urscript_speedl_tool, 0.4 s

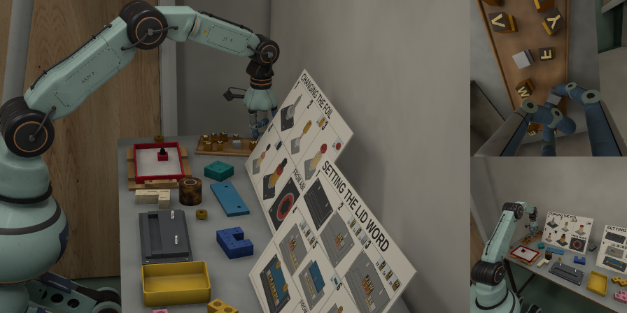R 79 871 2012, 0 100 1, 63 -1 78, 33, tips 0 29 102, 20 11 147, -20 12 147. Base. Camera 901, 1 42 91, 100 -1 0

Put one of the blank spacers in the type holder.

speedl(in_tool([0.000, 0.000, 0.000, 0.00, 0.00, 0.00]), a=5)
rq_move(212)
set_thumb([0.000, 0.000, 0.000])
set_index([-0.016, -0.011, -0.001])
set_middle([0.016, -0.011, -0.001])
set_base([0.000, 0.000, 0.000])
